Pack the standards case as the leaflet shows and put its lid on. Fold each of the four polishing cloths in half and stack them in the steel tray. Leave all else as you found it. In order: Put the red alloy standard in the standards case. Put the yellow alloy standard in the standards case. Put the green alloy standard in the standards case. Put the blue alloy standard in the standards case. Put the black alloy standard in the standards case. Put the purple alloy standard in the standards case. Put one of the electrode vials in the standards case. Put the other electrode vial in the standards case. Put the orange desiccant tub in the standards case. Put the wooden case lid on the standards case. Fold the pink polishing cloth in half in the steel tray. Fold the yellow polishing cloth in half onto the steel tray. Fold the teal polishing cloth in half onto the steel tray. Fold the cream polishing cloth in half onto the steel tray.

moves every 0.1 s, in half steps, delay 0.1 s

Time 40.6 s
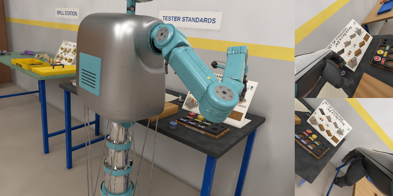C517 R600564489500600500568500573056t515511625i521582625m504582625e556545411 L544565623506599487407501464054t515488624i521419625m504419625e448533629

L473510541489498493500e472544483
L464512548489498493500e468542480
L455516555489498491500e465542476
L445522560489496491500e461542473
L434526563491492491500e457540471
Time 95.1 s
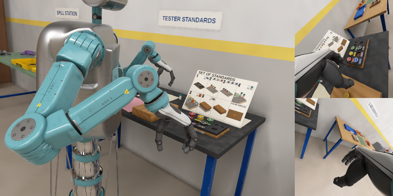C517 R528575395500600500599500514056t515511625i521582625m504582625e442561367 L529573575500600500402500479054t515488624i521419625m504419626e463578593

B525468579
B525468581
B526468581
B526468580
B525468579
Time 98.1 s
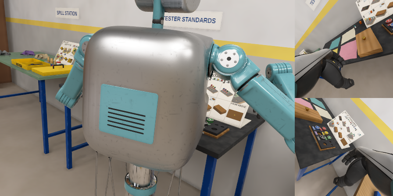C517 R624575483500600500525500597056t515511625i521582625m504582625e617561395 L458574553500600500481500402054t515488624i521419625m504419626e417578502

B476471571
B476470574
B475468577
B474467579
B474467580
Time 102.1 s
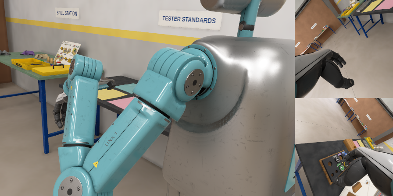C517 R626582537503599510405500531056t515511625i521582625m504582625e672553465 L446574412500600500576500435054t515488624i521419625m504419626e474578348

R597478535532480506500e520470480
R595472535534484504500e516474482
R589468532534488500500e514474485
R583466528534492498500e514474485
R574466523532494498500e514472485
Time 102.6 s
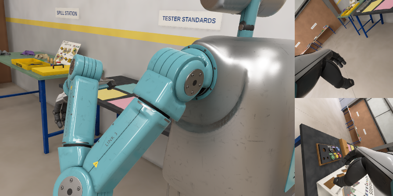C517 R651574548495592539402489515056t515511625i521582625m504582625e677546460 L446573412500600500576500435054t515488624i521419625m504419626e474578349

R564468519529496495500e509480489
R551472516523498495500e507484493
R535480510517500496500e505488493
R521488506510500499500e503492494
hold
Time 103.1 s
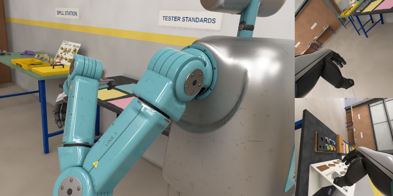C517 R665566553496581558401489509056t515511625i521582625m504582625e680541458 L446573412500600500576500435054t515488624i521419625m504419626e474578349

R502500500
R498500500500500498500
hold
hold
R500506500e493524505 L500506500e494502495
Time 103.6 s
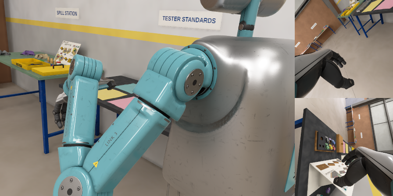C517 R665566553497581559401489509056t515511625i521582625m504582625e680540457 L446574412500600500576500435054t515488624i521419625m504419626e474578348

R500518500e484554512 L498518502e486504482
R500532502e480572516 L498534502e484514480
R500542502e478576518 L498550504498500498500e491532489
R500552500e476578515 L496562504496500498500e500544496
R500554500e478572514 L496564504496500498500e506546499
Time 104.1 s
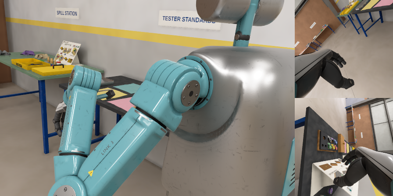C517 R665574553497581559401489509056t515511625i521582625m504582625e676554460 L446583413501600499576499435054t515488624i521419625m504419626e472582345

R500546500e484558512 L498554504498500498500e502544500
R500538500e489552511 L498548504498500498500e498542504
R500538500e489552511 L498548504498500498500e496542504
R498544500e487554511 L498554504498500498500e498544502
R500544500e487554511 L498554504496500498500e498544504
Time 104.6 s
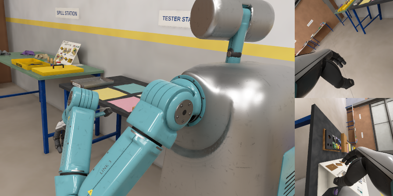C517 R665587553497581559401489509056t515511625i521582625m504582625e671571463 L445598414503600497576496435054t515488624i521419625m504419626e472594345

R500540500e487550511 L498550502496500498500e495542506
R500540500e489548511 L498548504498500498500e496542504
R500542500e487550511 L498552504498500498500e498544504
R500540500e486552513 L498554504496500498500e498544504
R500536500e486550515 L498550504496500498500e493542505
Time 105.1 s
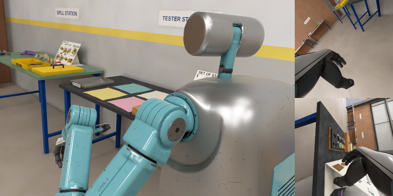C517 R665598553497581559401489509056t515511625i521582625m504582625e668585466 L445612414505600494576492436054t515488624i521419625m504419626e472606346

R500528500e488546515 L498536502498500498500e487540509
R500516500e490532513 L498520500498500498500e491524507
Re493514509
hold
hold
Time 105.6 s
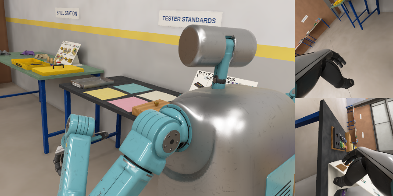C517 R665603553497581559401489509056t515511625i521582625m504582625e665595469 L444618415507599492576490436054t515488624i521419625m504419626e470614348

R500502500
hold
B501497500
B502487498
B503472497
B504459496
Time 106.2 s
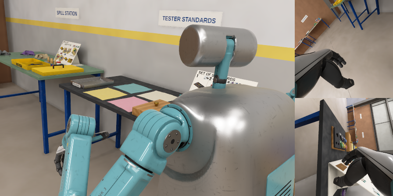C517 R667602554497581559401490509056t515511625i521582625m504582625e666595471 L445619416507599492576490436054t515488624i521419625m504419626e471614350

B505449495
B506444494
B506442494
B506444495
B505450495
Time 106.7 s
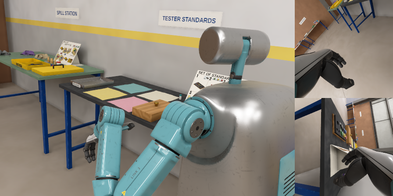C517 R690603573498581559401489511056t515511625i521582625m504582625e687595489 L466619439507599492575490434054t515488624i521419625m504419626e490614372

B504460496
B503473497
B501487499
hold
hold
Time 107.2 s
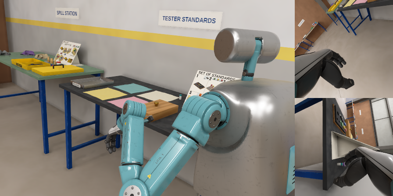C517 R706603585499581559401489513056t515511625i521582625m504582625e702595501 L480618455506599492574490433054t515488624i521419625m504419626e503614387

hold
hold
hold
hold
R495502509t500499500i500501500m500501500
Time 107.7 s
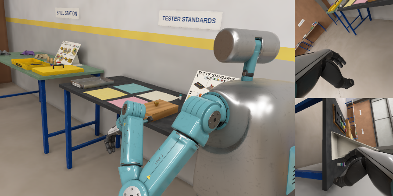C517 R706603585499581559401489513056t515511625i521582625m504582625e702595501 L480618454507599492574490433054t515488624i521419625m504419626e503614386

R490504521
R484506532
R479508540
R477508544
R477508546
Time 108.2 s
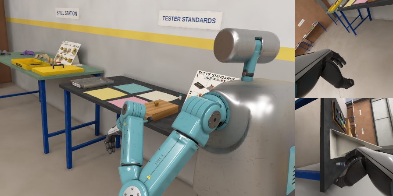C517 R702604591499581559401489513057t515511625i521583625m504583625e701594505 L480619454507599492574490433054t515488624i521419625m504419626e503614386

R477508544
R477508544
R477508544
R477508544
R475508543
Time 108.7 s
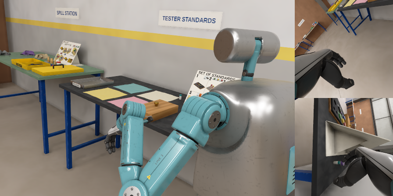C517 R696607603499581558401489513057t515511625i521583625m504583625e700592513 L480619454507599492574490433054t515488624i521419625m504419626e503614387

R471508541
R469506539
R467506539
R465506538
R466508536
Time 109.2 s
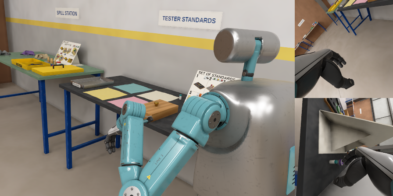C517 R688609614499581559401489513057t515511625i521583625m504583625e697589521 L480618454507599492574490433054t515488624i521419625m504419626e503614387

R466506536
R466506536
R465506538e491482525
R466508536
R466510534
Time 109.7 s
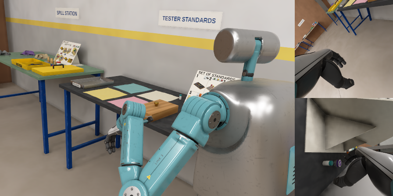C517 R679611625499581559401490513057t515511625i521583625m504583625e694586528 L480619454507599492574490433054t515488624i521419625m504419626e503614387

R466510534
R466514534
R464516532
R464518530
R464518530
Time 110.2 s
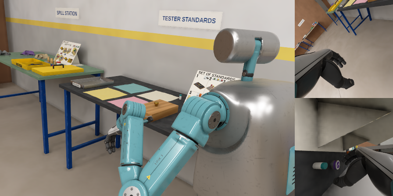C517 R669614634499581558401489513057t515511625i521583625m504583625e689583536 L480618454507599492574490433054t515488624i521419625m504419626e503614387

R469516529
R473514525
R478510518
R484506512
R493504507
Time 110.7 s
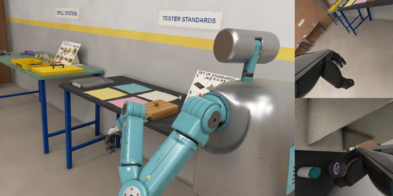C517 R661618641499581559401489513057t515511625i521583625m504583625e681583543 L480619454507599492574490433054t515488624i521419625m504419626e503614387

hold
hold
hold
hold
R500504500
R500510500
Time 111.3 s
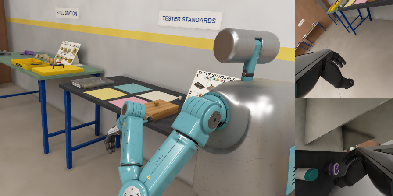C517 R660618642499581559401489513057t515511625i521583625m504583625e680583544 L480619454507599492574490433054t515488624i521419625m504419626e503614387

R498516502
R498518502
R500518500
R500518500
R500518500
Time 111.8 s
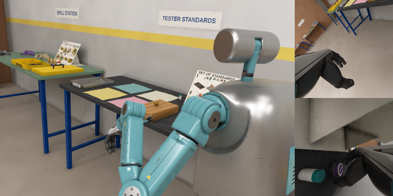C517 R660623642499581559401489513057t515511625i521583625m504583625e678585544 L480619454507599492574490433054t515488624i521419625m504419626e503614387

R500516500
R500510500
R500506500
R500504500
hold
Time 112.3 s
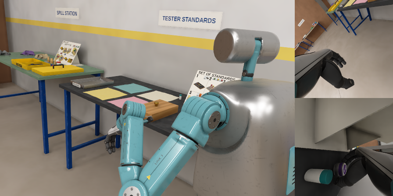C517 R660626642499581559401489513057t515511625i521583625m504583625e677586544 L480619454507599492574490433054t515488624i521419625m504419626e503614387

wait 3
Rt500505500i500495500m500495500
hold
Ri500495500m500495500
Rt500504500i500495500m500495500
Rt500504500i500495500m500495500
Rt500504500i500495500m500495500
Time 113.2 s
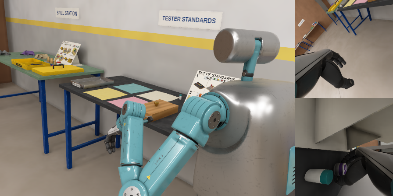C517 R660626642499581559401489513047t515515625i521577625m504577625e677586544 L480619454507599492574490433054t515488624i521419625m504419626e503614387

Rt500504500i500495500m500495500
Rt500504500i500495500m500495500
Rt500504500i500501500m500495500
Rt500501500i500499500m501500500
Rt500507498i500496499m500499499
Rt501513497i500491498m500497498
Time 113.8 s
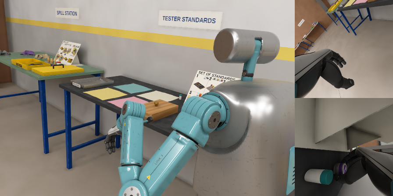C517 R660626642499581559401489513037t515520625i521572625m504571625e677586544 L480619454507599492574490433054t515488624i521419625m504419626e503614387

Rt501516496i500489497m500495498
Rt501515497i499490498
Rt501515497i499490498m500495499
hold
hold
hold
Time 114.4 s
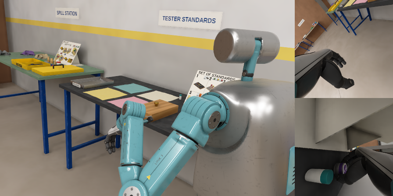C517 R660626642499581559401489513034t515522624i521571625m504570625e677586544 L480619454507599492574490433054t515488624i521419625m504419626e503614387

R500488500
R500476500
R506464497
R513456491
R524458485
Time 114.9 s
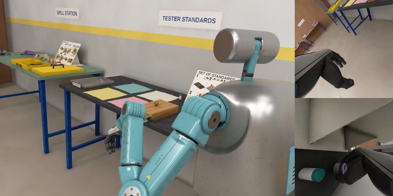C517 R661621642499581559401489513034t515522624i521571625m504570625e679585543 L480619454507599492574490433054t515488624i521419625m504419626e503614387

R531462479
R533466476
R533470474
R536478470e535490472
R536488466e534496468
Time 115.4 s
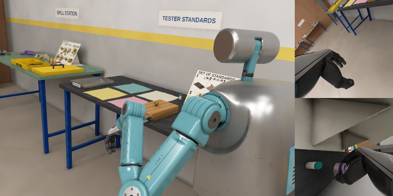C517 R669611635499581559401489513033t515522624i521571625m504570625e687582538 L480619454507599492574490433054t515488624i521419625m504419626e503614387

R536492464
R537494462
R537494462
R537494462
R537494462
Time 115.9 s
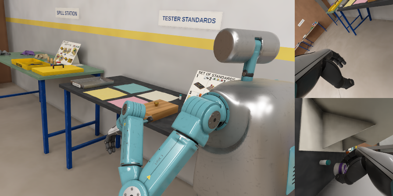C517 R679609625499581559401489513033t515522624i521571625m504570625e695583529 L480619454507599492574490433054t515488624i521419625m504419626e503614387

R537494462
R537492462
R537492460
R535494460
R533494459
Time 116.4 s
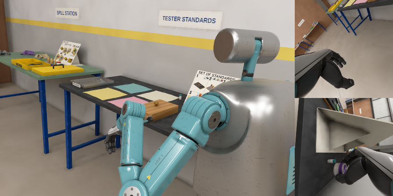C517 R689607615499581559401489513033t515522624i521571625m504570625e698587522 L480619454507599492574490433054t515488624i521419625m504419626e503614387

R529494457
R525494455e512510465
R523492454
R522492452
R522492452
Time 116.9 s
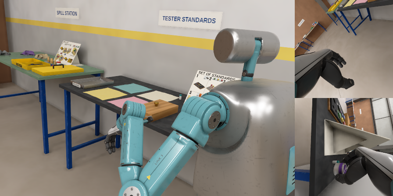C517 R697605603499581559401489513033t515522624i521571625m504570625e701591513 L480619454507599492574490433054t515488624i521419625m504419626e503614387

R524492452
R523492454
R523494454
R521494458
R518494464
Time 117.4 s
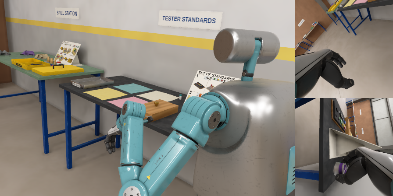C517 R703604590499581559401489513033t515522624i521571625m504570625e702594505 L480619454507599492574490433054t515488624i521419625m504419626e503614387

R513494473
R508498481
R503498490
R500500496
R500500500
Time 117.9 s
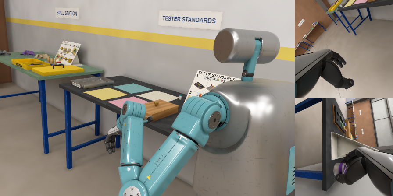C517 R706603584499581559401489513033t515522624i521571625m504570625e702595501 L480619454507599492574490433054t515488624i521419625m504419626e503614387

hold
R500498500 L500498500
R500490500e500494500 L500490500e500488496
R500476500e498484504 L500476498e499470492
R500462498e497472506 L500462498e497456490
R500452498502500502500e499466506 L500452500e495448493
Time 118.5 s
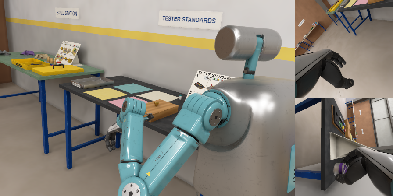C517 R706599584499581559401489513033t515522624i521571625m504570625e702593501 L480615454507599492574490433054t515488624i521419625m504419626e503611386

R500444500e501458508 L500444500502500500500e490444497
R500450500e501460506 L500450500e494450497
R500458500e500462504 L500458500e498456496
R500462500e500464502 L500462500e500456496
R500462500e500464502 L500464500e501456494
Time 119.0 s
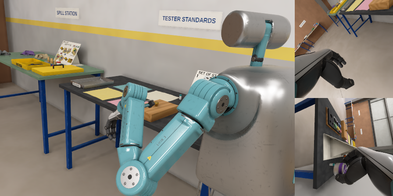C517 R706586584498580559401488513033t515522624i521571625m504570625e702583503 L480601454507600493574490433054t515488624i521419625m504419626e501597385

R500462500e500464502 L500464500e500456496
R500462500e500464502 L500464500e500456496
R500462500498500498500e500464502 L500464500e500456496
R500470500e498466502 L500470500498500500500e503458492
R498482502e494478499 L498484500e503466490
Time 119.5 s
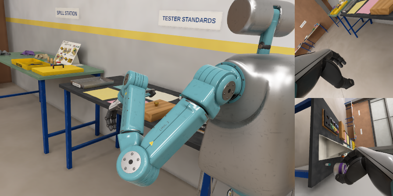C517 R706576584499581559401489513033t515522624i521571625m504570625e702573503 L480592454507599492574490433054t515488624i521419625m504419626e501585384

hold
R500500500 L500502500
hold
hold
R498500498
